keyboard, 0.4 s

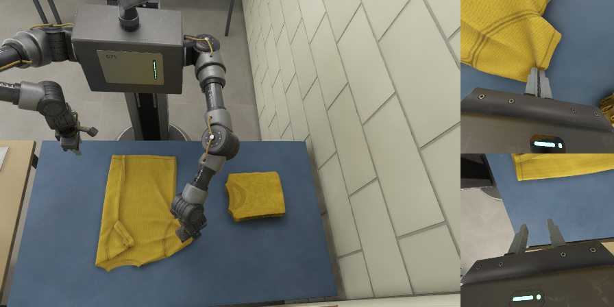R -405 1093 545, 0 100 0, 16 0 -99, 39. L 30 1256 274, 0 100 0, 79 0 61, 2. Base. Camera 2075, 13 88 45, 99 -15 0

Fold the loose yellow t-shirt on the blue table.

L> d3 r1 x2
